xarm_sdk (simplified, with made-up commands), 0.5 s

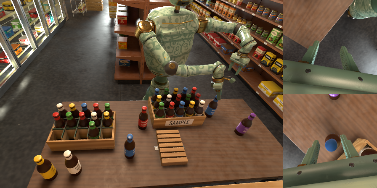R 502 149 211, 33 24 -91, 58 -81 0, 52. L 402 341 311, 0 0 -100, -100 -10 0, 52. Base. Camera 971 -717 898, -66 35 -66, 42 90 6
right.set_servo_cartesian([502.5, 149.0, 210.7, -179.9, -23.9, 35.6])
right.set_gripper_position(399)
left.set_servo_cartesian([401.7, 340.8, 311.1, -179.9, 0.0, -84.5])
left.set_gripper_position(398)
base.move(0.0, 0.0, 0.0)

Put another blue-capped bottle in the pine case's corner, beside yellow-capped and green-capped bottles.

right.set_servo_cartesian([502.3, 149.0, 173.9, -179.9, -23.9, 35.7])
right.set_gripper_position(90)
left.set_servo_cartesian([401.7, 340.9, 311.0, -179.9, 0.0, -84.5])
base.move(0.0, 0.1, 0.0)
